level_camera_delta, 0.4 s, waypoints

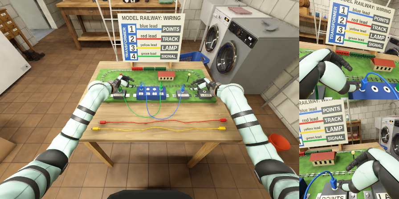R 233 447 491, -74 60 31, 34 -7 94, 17, tips 14 19 105, 12 60 106, 6 37 59. L -90 432 496, 81 53 25, 26 6 -96, 17, tips 14 -19 104, 13 -60 105, 5 -36 60. Base. Head 0 40. Camera 549, 0 75 66, 100 0 0

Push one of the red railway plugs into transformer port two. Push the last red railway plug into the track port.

R508483497500500500499t499501500i500500500m500500503 L491484497500500500499t499500500i500501500m500500503 B500500500
